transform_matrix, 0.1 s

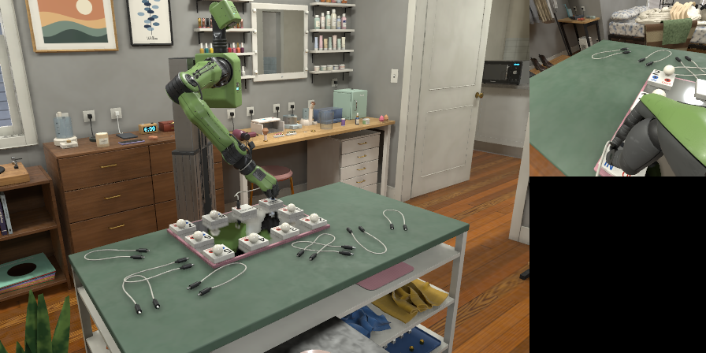R 373 -436 890, 12 55 -83, 87 -45 -18, 0, tips 16 35 124, 17 56 125, 7 45 63, -10 43 55. Base. Camera 681 -1893 1415, -22 93 -29, 98 22 -2
matrix: 0.473 0.873 0.117 0.373 0.701 -0.453 0.550 -0.436 0.533 -0.178 -0.827 0.890; gripper: 0.000; thumb: 0.016 0.035 0.124; index: 0.017 0.056 0.125; middle: 0.007 0.045 0.063; ring: -0.010 0.043 0.055
base: 0.000 0.000 0.000

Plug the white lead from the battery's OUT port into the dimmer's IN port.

matrix: 0.501 0.854 0.138 0.370 0.685 -0.489 0.539 -0.437 0.528 -0.175 -0.831 0.887; thumb: 0.018 0.061 0.114; index: 0.021 0.032 0.114
